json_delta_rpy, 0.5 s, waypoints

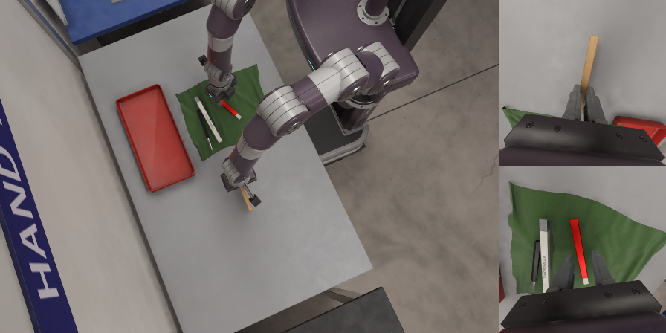R 404 -26 40, 2 0 -100, -90 -44 -2, 34. L 460 271 73, -1 0 -100, 100 1 -1, 12. Base. Camera 514 528 1462, -7 -21 -98, -93 38 -1

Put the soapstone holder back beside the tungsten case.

{"right": {"position": {"x": 1.3, "y": 4.3, "z": -15.2}, "rotation": {"roll": 0.0, "pitch": 0.1, "yaw": -1.0}, "grip": 0.30}, "left": {"position": {"x": -0.3, "y": -0.3, "z": 0.3}, "grip": 0.00}, "base": {"forward": -0.2, "left": -0.1, "turn_left": 0.0}}
